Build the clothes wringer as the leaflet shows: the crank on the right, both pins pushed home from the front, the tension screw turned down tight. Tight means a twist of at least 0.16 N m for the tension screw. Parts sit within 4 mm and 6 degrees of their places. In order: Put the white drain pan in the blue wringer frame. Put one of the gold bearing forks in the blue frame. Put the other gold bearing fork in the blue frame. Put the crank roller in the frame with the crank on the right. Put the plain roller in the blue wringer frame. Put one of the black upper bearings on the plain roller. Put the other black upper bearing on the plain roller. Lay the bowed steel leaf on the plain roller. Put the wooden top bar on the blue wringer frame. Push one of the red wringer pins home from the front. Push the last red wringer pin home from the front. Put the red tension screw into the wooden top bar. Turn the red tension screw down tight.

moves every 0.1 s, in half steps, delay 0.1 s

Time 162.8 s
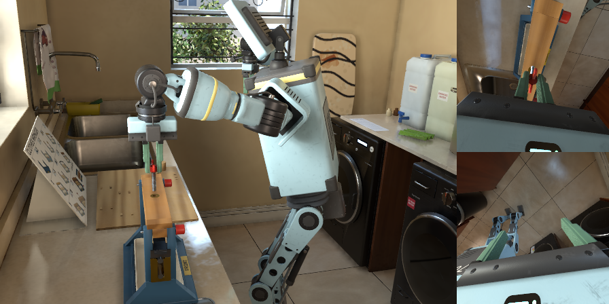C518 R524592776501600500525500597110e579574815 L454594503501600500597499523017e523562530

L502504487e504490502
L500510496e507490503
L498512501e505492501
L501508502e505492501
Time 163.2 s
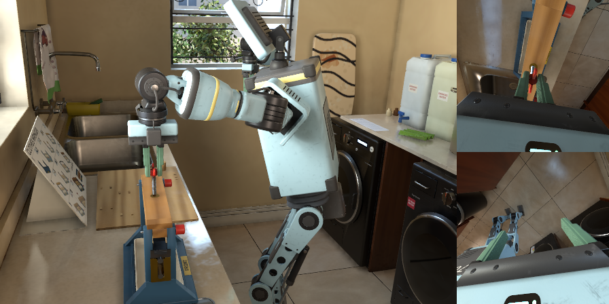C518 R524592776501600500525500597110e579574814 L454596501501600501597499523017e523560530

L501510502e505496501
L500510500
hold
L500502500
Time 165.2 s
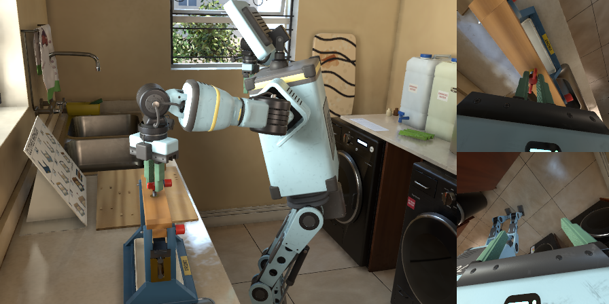C518 R524592776501600500525500597110e579574815 L455605501500600501585500448017e525563529

L498506501500500500517
hold
hold
L499500498
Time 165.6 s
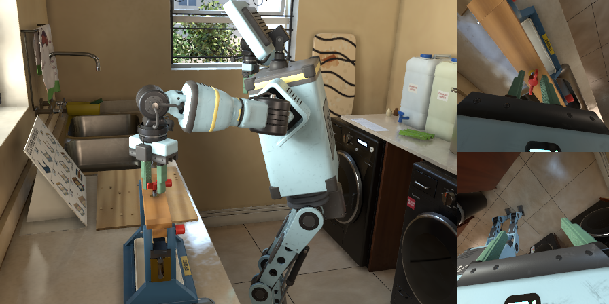C518 R524592776501600500525500597110e579574815 L454606501500600501585500448034e525563529

L500496500500500500532
L501488502499502498500
L507480503
L534484515497488499500
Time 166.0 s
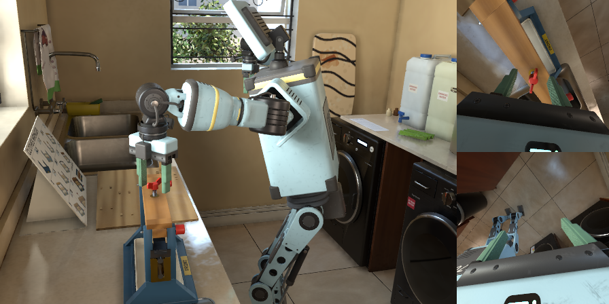C518 R524592776501600500525500597110e579574815 L455603501501600501585499447066e525562530

L564494522498470501500
L575500509500462500500
L564502486502460499500e553472508
L534502463502462499500
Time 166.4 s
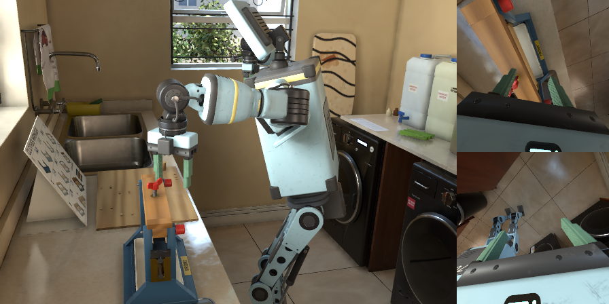C518 R524592776501600500525500597110e579574815 L468602503501600500595499470066e540555531

L506502452502462499500
L477502460501462497500
L457500474499460498500
L447502506500460500500
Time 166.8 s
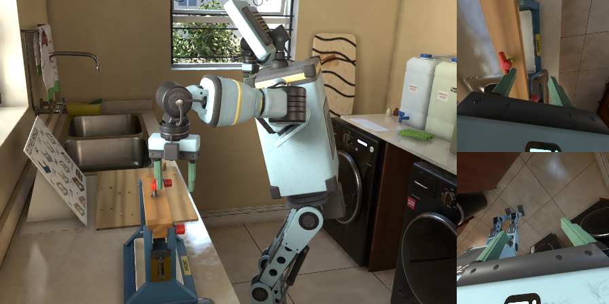C518 R524592776501600500525500597110e579574815 L465602495502600500600498498065e533556530

L449502535500462500500
L463502559498462501500
L482502571498462501500
L512500567500462500500
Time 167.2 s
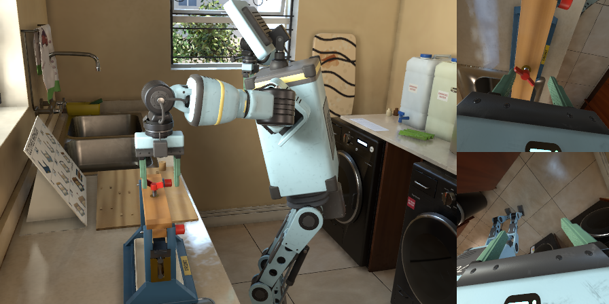C518 R524592775501600500525500597110e579574814 L458603505502600500596498527066e530556530

L540498551500462500500
L551500519503462501500
L547500486503462501500
L531500463502462499500
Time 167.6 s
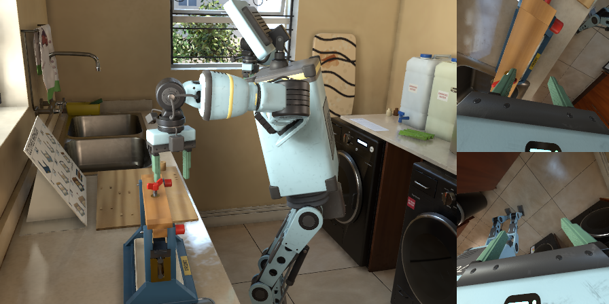C518 R524592776501600500525500597110e579574814 L466603510501600500585499553066e540551532

L509500453500462500500
L476502456499462498500
L448502471499462498500
L434504499500462500500
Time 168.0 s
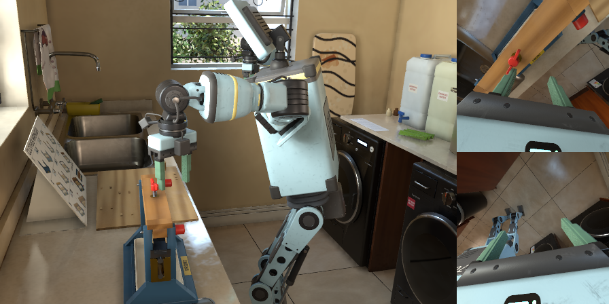C518 R524592776501600500525500597110e579574814 L463603502502600501566498575065e533553531

L435504527500462500500
L449502551500462500500
L471500564500462500500
L503498556500462500500
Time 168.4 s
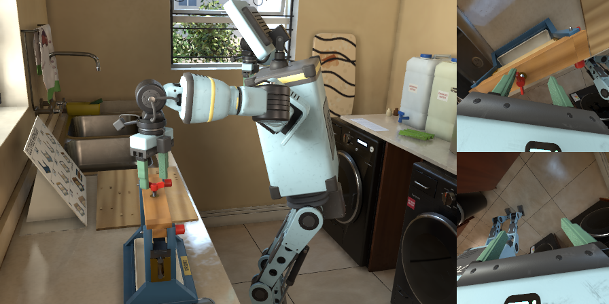C518 R523592775501600500525500597110e579574814 L452603511502600501541498591066e526554532

L532498542500462500500
L547500516500462500500e550466510
L548500490501462502500
L529500462502462499500
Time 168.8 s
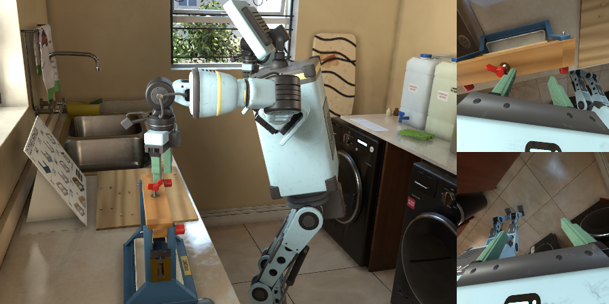C518 R524592776501600500525500597110e579574815 L460603515501600501514499599065e535548533

L504500444502462499500
L468502447499462498500
L443502462499462498500
L428502485500462500500
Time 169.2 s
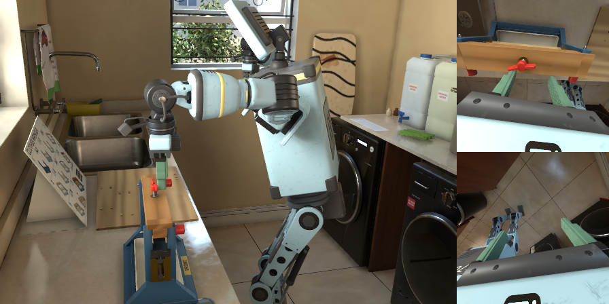C518 R524592776501600500525500597110e579574815 L456603505502600502485499599065e527551533

L429504505498462501500
L449504532500470500500
L476502554500480500500
L511498554499490503500
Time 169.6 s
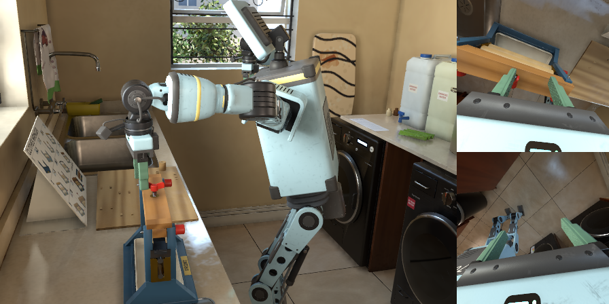C518 R523592775501600500525500597110e579574814 L445604510503600502462499593066e518553533

L541496538
L558498515e561472501
L559502493502500499500e553476503
L542502466
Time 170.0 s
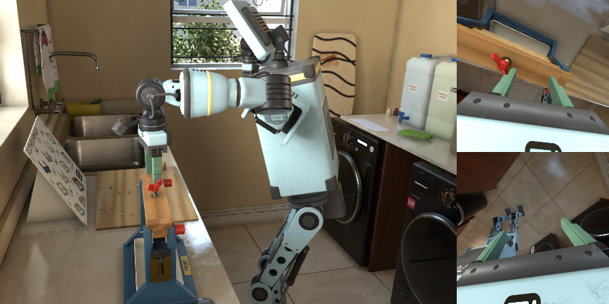C518 R524592776501600500525500597110e579574815 L455604515501600501461499592065e530548534

L518500445
L485500446
L458500460
L443498483
